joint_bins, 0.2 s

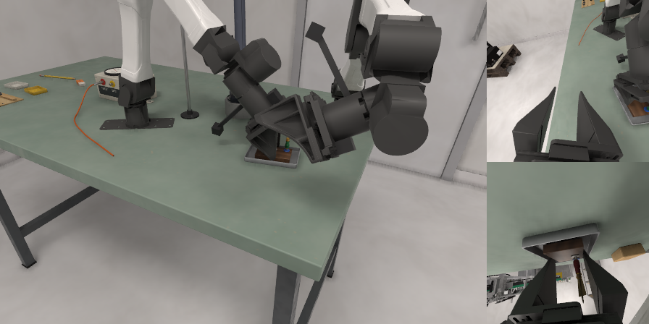R joints 54 12 124 5 79 -11, 279 47 17, 21 62 -75, -94 34 2, 49. L joints 18 53 44 85 29 59, 440 1 168, -29 -83 -48, -75 51 -42, 42. Camera 900 -83 363, -85 9 -51, 10 100 1

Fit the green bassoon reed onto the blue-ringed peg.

128 129 129 124 128 128 132 128 128 128 128 128 128 142
